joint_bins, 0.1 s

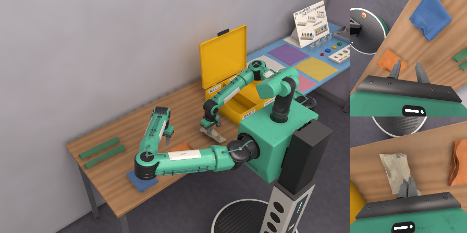R joints 90 16 -107 106 85 -75 92, 480 11 57, 1 -3 -100, 1 100 -3, 3. L joints 111 68 -113 119 96 -83 -12, 492 348 184, 1 -1 -100, 87 49 0, 40. Torso joints 619. Base. Camera -554 1061 1519, 59 -45 -67, -62 -79 -1

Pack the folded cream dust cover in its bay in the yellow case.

131 130 129 130 131 128 127 0 128 128 128 128 128 127 128 93 127 128 128 128
